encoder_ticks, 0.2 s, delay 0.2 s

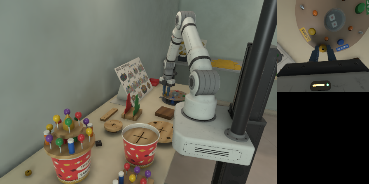R joints 70 47 104 0 29 51, 238 -498 67, 0 0 -100, -85 52 0, 24. Torso joints 541. Base. Camera 196 877 642, 17 -91 -39, -98 -20 4
2848,2583,3234,2047,2378,2631,24,541,0,0,2048

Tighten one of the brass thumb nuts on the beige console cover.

2848,2581,3235,2052,2377,3232,0,541,0,0,2048
